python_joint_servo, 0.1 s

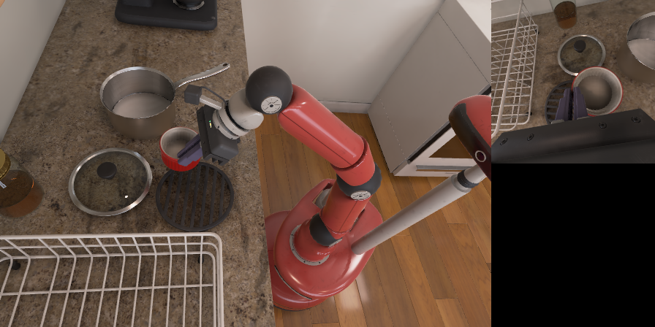R joints 23 5 -31 51 12 87 168, 389 -334 1048, 50 -37 -78, -61 -80 0, 5. Torso joints 186. Camera 606 -81 1556, -49 -26 -83, -65 75 15
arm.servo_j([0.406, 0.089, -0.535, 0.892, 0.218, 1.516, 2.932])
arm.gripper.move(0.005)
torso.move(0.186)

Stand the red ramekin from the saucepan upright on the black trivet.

arm.servo_j([0.295, -0.022, -0.464, 1.087, 0.111, 1.447, 2.965])
arm.gripper.move(0.000)
